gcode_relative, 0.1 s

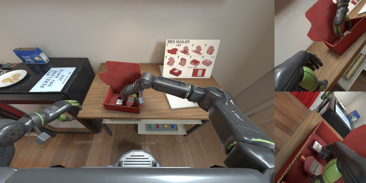R 461 54 864, 14 -4 -99, 15 99 -2, 55, tips 16 10 125, 21 80 126, 4 79 125, -12 78 122, -28 76 110. L 324 327 926, 27 -10 -96, -89 36 -29, 40, tips 14 -20 124, 21 -75 125, 4 -75 125, -13 -75 122, -28 -77 109. Base. Head 0 50. Camera 98 2 1377, 64 0 -77, 0 -100 0

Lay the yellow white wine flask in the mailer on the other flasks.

T1 G91 G1 X-1.0 Y-2.4 Z21.3 A0.0 B0.0 C0.0 S54.2
T2 G91 G1 X0.0 Y0.0 Z0.0 A0.0 B0.0 C0.0 S40.4
